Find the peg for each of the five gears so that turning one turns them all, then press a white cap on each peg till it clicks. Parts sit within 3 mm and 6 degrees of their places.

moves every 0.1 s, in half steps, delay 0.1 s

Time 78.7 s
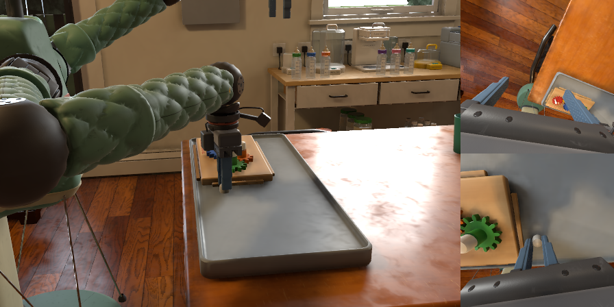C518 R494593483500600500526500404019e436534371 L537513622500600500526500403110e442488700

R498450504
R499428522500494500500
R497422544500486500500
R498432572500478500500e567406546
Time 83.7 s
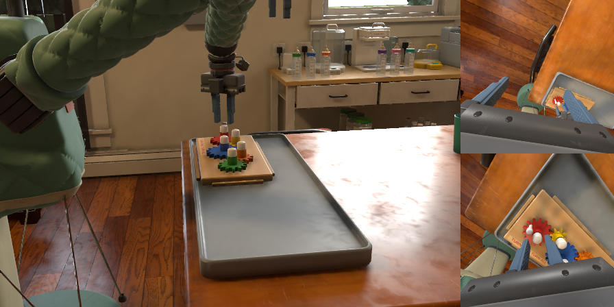C518 R493578559500600500587500451019e492482440 L537513622500600500526500403110e442488700

hold
hold
hold
R498506500
R496514498
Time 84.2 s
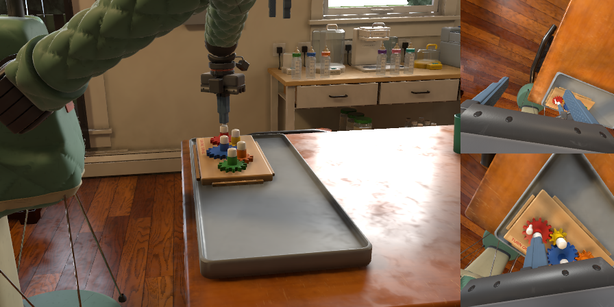C518 R493578559500600500587500451000e492482440 L537513622500600500526500403110e442488700

R496518498e514522506
R498520500
R498530500
R498536500
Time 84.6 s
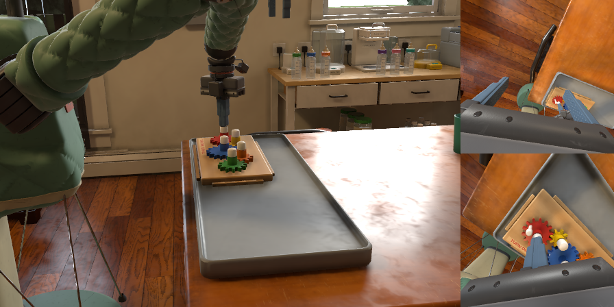C518 R493580559501600500587499451000e492484440 L536513622500600500526500403110e442488700

R498538498
hold
hold
hold
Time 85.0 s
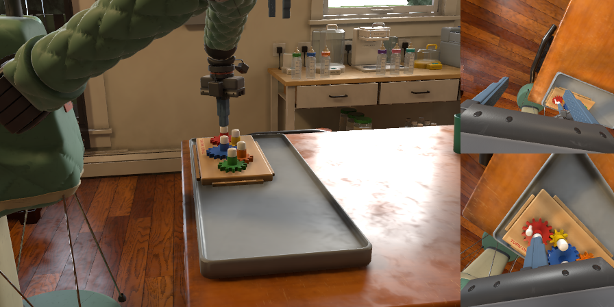C518 R493580559501600500587499451000e492483440 L536514622500600500526500403110e442488700

R498510498
R500486496e500506494
R511476476
R525476455
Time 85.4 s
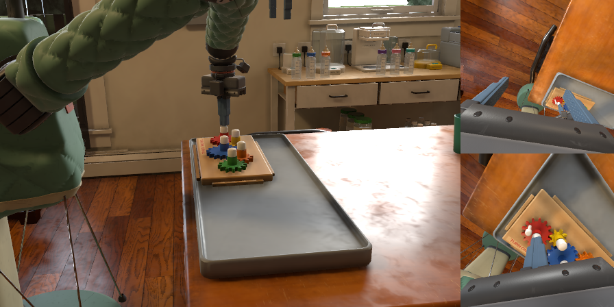C518 R494579558500600500587500451000e492484440 L537514622500600500526500403110e442489700

R531488445
R529502449e491530454
R519514469
R508520490
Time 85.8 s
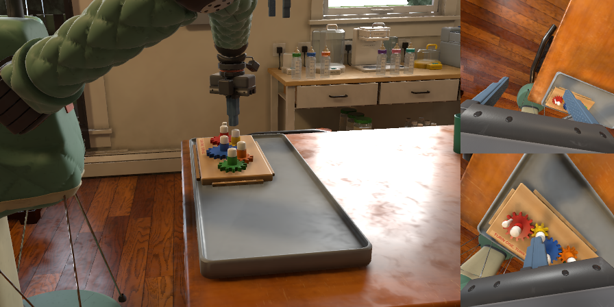C518 R500578548500600500587500451000e487487428 L536513622500600500526500403110e442488700

R500520502
R496520502
R498528502
R498536502
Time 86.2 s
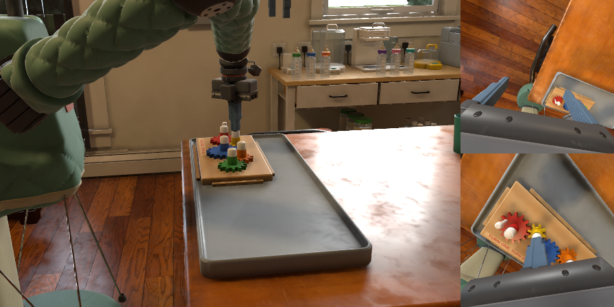C518 R501580547501600500587499451000e487488427 L536513622500600500526500403110e442488700

R498538502
hold
hold
hold
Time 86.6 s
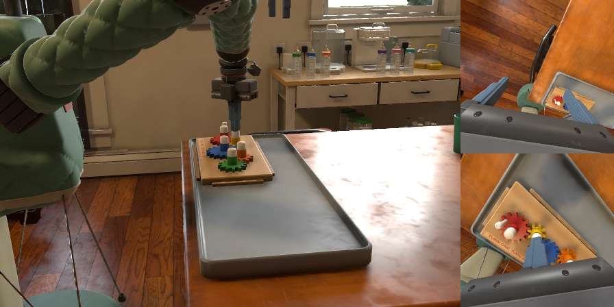C518 R501580547501600500587499451000e488488428 L536513622500600500526500403110e442488700

R498510500
R494486496e498504492
R483476474e483508470
R469476449e469508447
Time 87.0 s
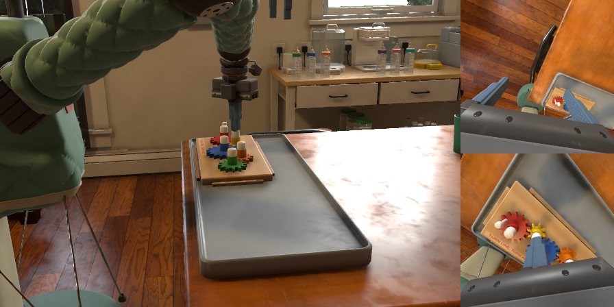C518 R501579547500600500587500451000e487488427 L538514622499600500526500403110e442489700

R458488435e457494443
R460500439e459490455
R477512465e481500476
R494518490
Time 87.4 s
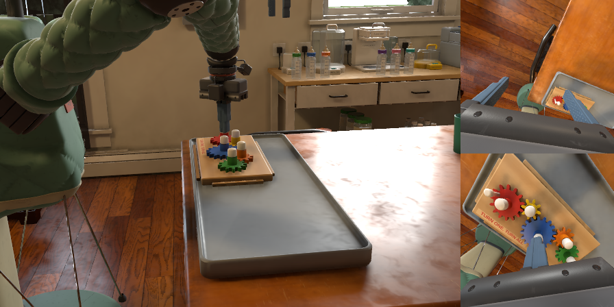C518 R493578534501600500587499451000e477487415 L536513622500600500526500403110e442488700

R500522502
R498522502
R498528502
R498536500
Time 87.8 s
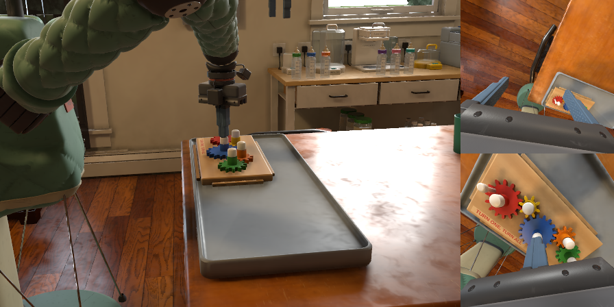C518 R493580533501600500587499451000e477488414 L537513622500600500526500403110e442488700

R498538500
hold
hold
hold
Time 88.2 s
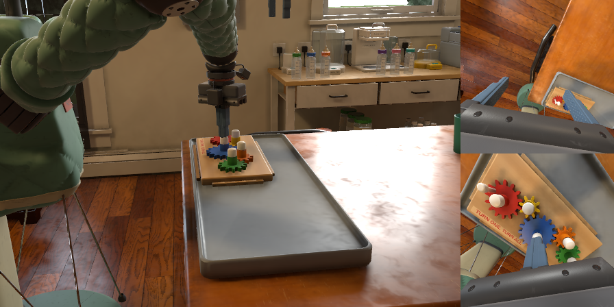C518 R493580533501600500587499451000e477488414 L537513622500600500526500403110e442488700

R498510500
R502486496e500506496
R517476476
R535476451
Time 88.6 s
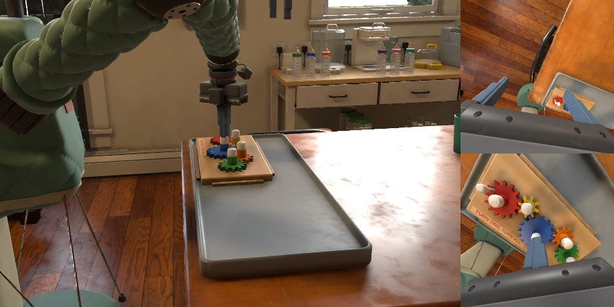C518 R494579533500600500587500451000e476488414 L537514622499600500526500403110e442489700

R542488437
R540502441e481538458
R527514465
R510518492
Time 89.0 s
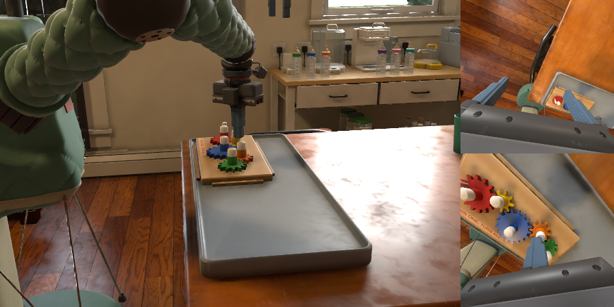C518 R503578520500600500587500451000e469494403 L536513622500600500526500403110e442488700

R500520502
R496520502
R496530502
R496536502
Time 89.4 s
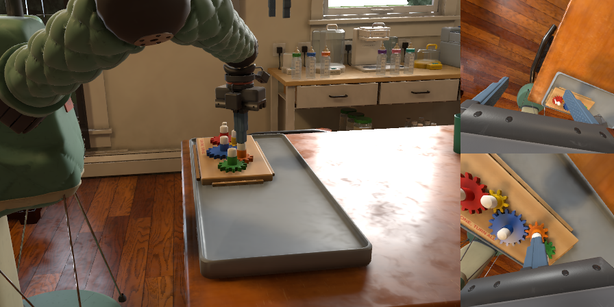C518 R504580520501600500587499451000e469496402 L536513622500600500526500403110e442488700

R496538502
hold
hold
hold
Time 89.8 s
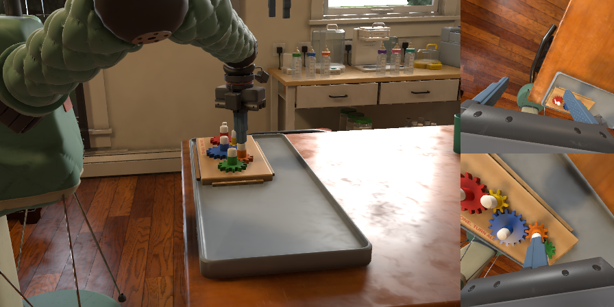C518 R504580520501600500587499451000e470495402 L537513622500600500526500403110e442488700

R496510502
R494486498e498504498
R485476478e481516476
R473474455
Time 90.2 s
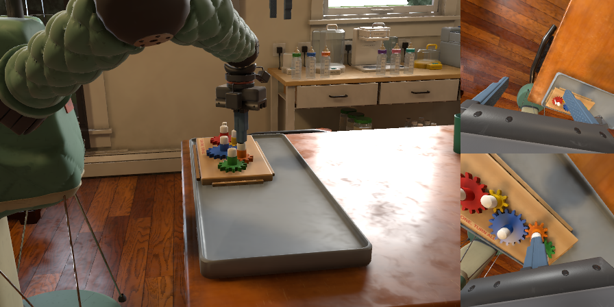C518 R504579519500600500587500451000e469496402 L538514622499600500526500403110e442489700

R466488441
R471502445
R483514468
R494518490
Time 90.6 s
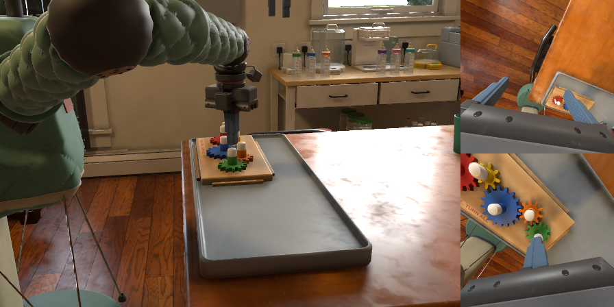C518 R498578508501600500587499451000e459503390 L536513622500600500526500403110e442488700

R498520502
R498520502
R498530502
R498538500
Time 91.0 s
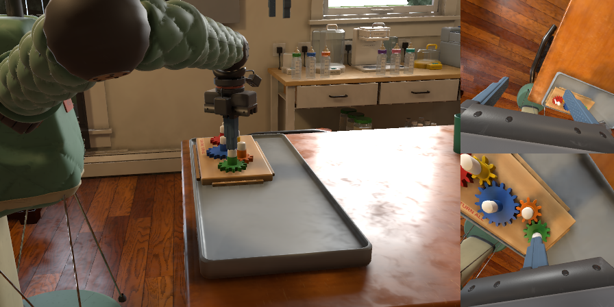C518 R498580507501600500587499451000e458504389 L536513622500600500526500403110e442488700

R498538502
hold
hold
hold
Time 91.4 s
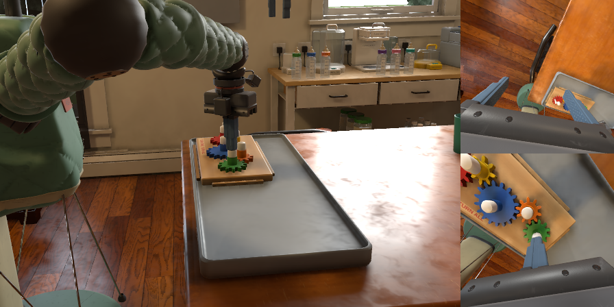C518 R498580507501600500587499451000e458504389 L537513622500600500526500403110e442488700

R498516502e512512506
R496490500
R494450496
R488410488502500500540
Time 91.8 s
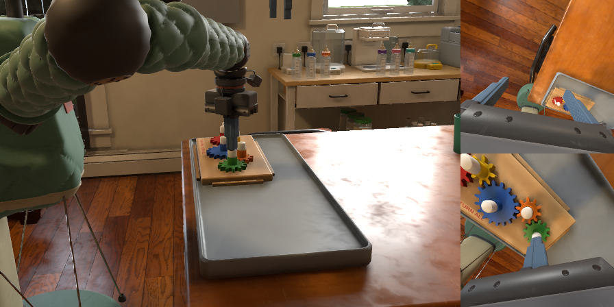C518 R498579507500600500587500451000e458505389 L538514622499600500526500403110e442489700

R479390477500502500540e465492477
R475394467500500500540e463504475
R477408465500500500540e467506479
R481420468500500500540e474506483
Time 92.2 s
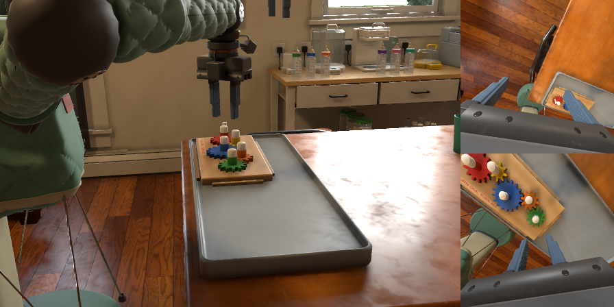C518 R494557501500600500587500451046e450505384 L536513622500600500526500403110e442488700

R485440476498500500540
R488458486498500500535
R492478494
hold
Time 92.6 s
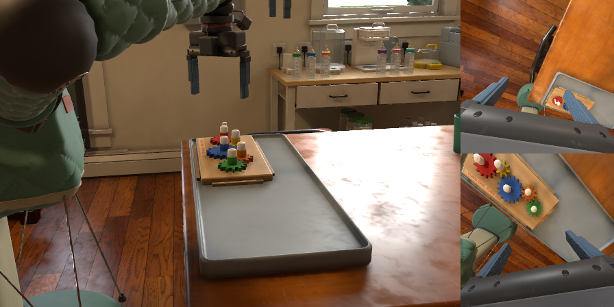C518 R492546497500600500587500450110e445506381 L537513622500600500526500403110e442488700

hold
R498498502
hold
hold
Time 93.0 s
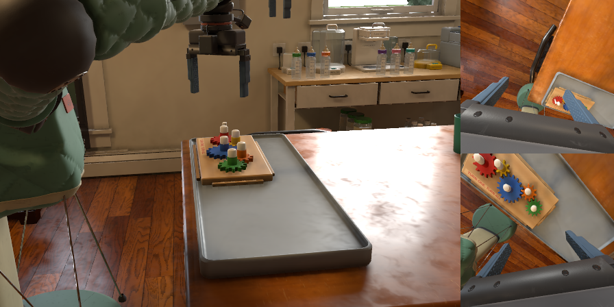C518 R492546496500600500587500450110e444506381 L537513622500600500526500403110e442488700

hold
hold
hold
hold
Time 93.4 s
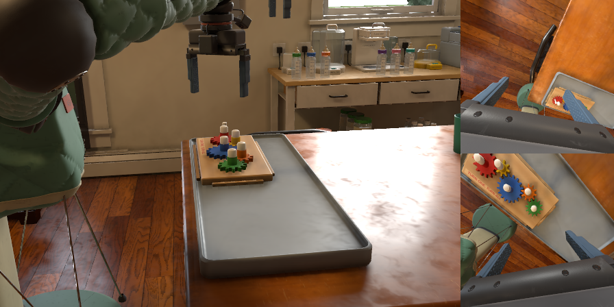C518 R492546496500600500587500450110e444506381 L537513622500600500526500403110e442488700

hold
hold
hold
hold
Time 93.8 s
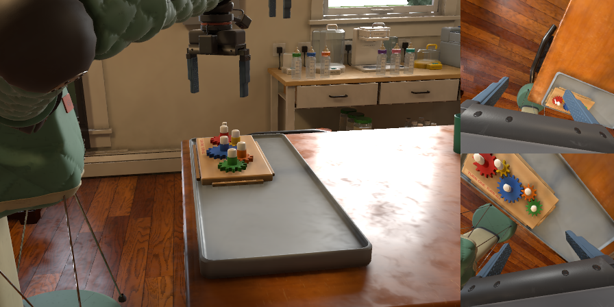C518 R492546496500600500587500450110e444506381 L537513622500600500526500403110e442488700

done
